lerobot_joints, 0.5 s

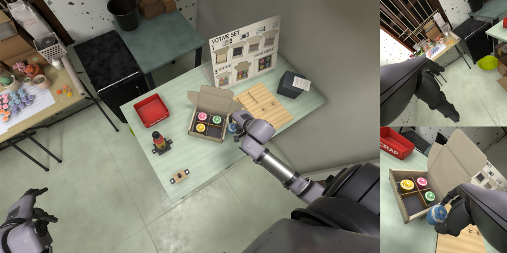R joints -28 20 114 -4 -53 35, 326 -389 133, -1 -2 -100, 94 -33 -1, 26, tips 14 18 124, 23 72 126, 5 44 63, -12 43 56, -28 39 51. L joints 1 25 108 21 -70 8, 486 385 229, 0 0 -100, -100 0 0, 96, tips 15 12 123, 26 -105 124, 5 -106 125, -16 -106 122, -40 -102 103. Torso joints 643. Base. Camera 204 -34 930, 29 -22 -93, -60 -80 0
{"right_j1.pos": -28.4, "right_j2.pos": 19.9, "right_j3.pos": 113.8, "right_j4.pos": -3.7, "right_j5.pos": -53.1, "right_j6.pos": 35.2, "right_grip.pos": 27, "right_thumb_x.pos": 13.8, "right_thumb_y.pos": 17.7, "right_thumb_z.pos": 124.4, "right_index_x.pos": 22.8, "right_index_y.pos": 72.5, "right_index_z.pos": 125.9, "right_middle_x.pos": 5.0, "right_middle_y.pos": 44.4, "right_middle_z.pos": 63.0, "right_ring_x.pos": -11.8, "right_ring_y.pos": 43.0, "right_ring_z.pos": 55.8, "right_little_x.pos": -27.6, "right_little_y.pos": 39.4, "right_little_z.pos": 50.9, "left_j1.pos": 0.5, "left_j2.pos": 24.9, "left_j3.pos": 108.4, "left_j4.pos": 21.0, "left_j5.pos": -70.5, "left_j6.pos": 8.1, "left_grip.pos": 100, "left_thumb_x.pos": 15.0, "left_thumb_y.pos": 12.0, "left_thumb_z.pos": 123.1, "left_index_x.pos": 25.9, "left_index_y.pos": -105.4, "left_index_z.pos": 124.4, "left_middle_x.pos": 5.0, "left_middle_y.pos": -106.2, "left_middle_z.pos": 125.3, "left_ring_x.pos": -16.1, "left_ring_y.pos": -106.3, "left_ring_z.pos": 121.7, "left_little_x.pos": -39.7, "left_little_y.pos": -102.0, "left_little_z.pos": 103.2, "t1.pos": 642.9, "forward.pos": 0.0, "left.pos": 0.0, "turn_left.pos": 0.0}

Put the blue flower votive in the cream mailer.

{"right_j1.pos": -18.2, "right_j2.pos": 9.8, "right_j3.pos": 109.5, "right_j4.pos": -0.3, "right_j5.pos": -54.8, "right_j6.pos": 15.5, "right_grip.pos": 11, "right_thumb_x.pos": 16.7, "right_thumb_y.pos": 35.5, "right_thumb_z.pos": 121.4, "right_index_x.pos": 21.8, "right_index_y.pos": 55.4, "right_index_z.pos": 121.5, "right_middle_x.pos": 5.0, "right_middle_y.pos": 44.4, "right_middle_z.pos": 62.9, "right_ring_x.pos": -11.6, "right_ring_y.pos": 43.0, "right_ring_z.pos": 55.8, "right_little_x.pos": -27.3, "right_little_y.pos": 39.1, "right_little_z.pos": 51.6, "left_j1.pos": 0.6, "left_j2.pos": 25.0, "left_j3.pos": 108.4, "left_j4.pos": 21.1, "left_j5.pos": -70.5, "left_j6.pos": 8.1, "left_grip.pos": 100, "left_thumb_x.pos": 15.0, "left_thumb_y.pos": 12.0, "left_thumb_z.pos": 123.1, "left_index_x.pos": 25.9, "left_index_y.pos": -105.4, "left_index_z.pos": 124.4, "left_middle_x.pos": 5.0, "left_middle_y.pos": -106.2, "left_middle_z.pos": 125.3, "left_ring_x.pos": -16.1, "left_ring_y.pos": -106.3, "left_ring_z.pos": 121.7, "left_little_x.pos": -39.7, "left_little_y.pos": -102.0, "left_little_z.pos": 103.2, "t1.pos": 642.9, "forward.pos": 0.0, "left.pos": 0.0, "turn_left.pos": 0.0}
